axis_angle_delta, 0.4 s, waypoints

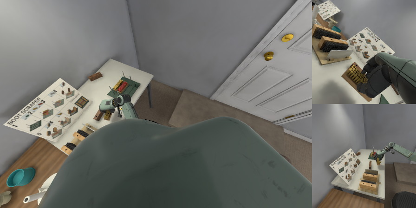R 581 102 111, 20 18 -96, 55 79 27, 29, tips 21 32 148, 27 81 149, 5 79 149, -16 77 145. Base. Camera 83 -35 890, 39 -25 -89, -55 -83 0

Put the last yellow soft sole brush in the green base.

position: 5.1 -6.4 6.0; rotation: -0.20 -0.03 -0.98 5.4; gripper: 1.4; thumb: 0.1 3.3 -1.2; index: 0.0 -2.0 -0.6; middle: 0.1 -1.1 -0.4; ring: 0.0 -0.4 -0.1
base: 0.0 0.0 0.0
